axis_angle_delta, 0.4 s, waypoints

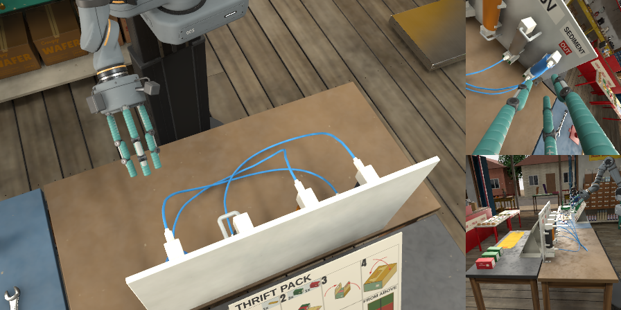R 490 -324 346, 78 -14 -61, 61 -9 79, 50. Base. Camera 987 -415 1201, -42 28 -86, 53 85 1

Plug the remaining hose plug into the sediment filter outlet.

position: -0.5 0.0 0.0; rotation: 0.27 0.96 0.00 1.6
base: 0.0 0.0 0.0
